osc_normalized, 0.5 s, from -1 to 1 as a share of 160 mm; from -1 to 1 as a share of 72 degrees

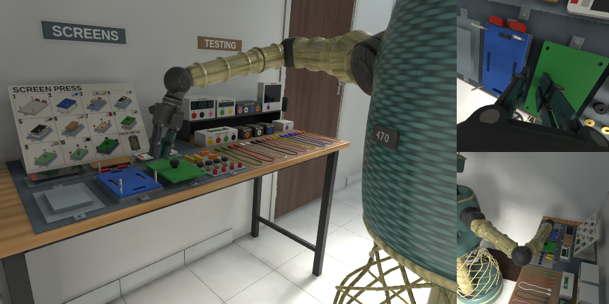R 608 -490 75, 26 19 -95, -78 -54 -32, 23. Base. Camera 487 412 349, -10 -95 -29, -99 10 3

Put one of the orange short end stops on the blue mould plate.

[-0.364, -0.437, -0.018, -0.052, 0.078, -0.012, 0.59, 0.001, 0.000, 0.001]
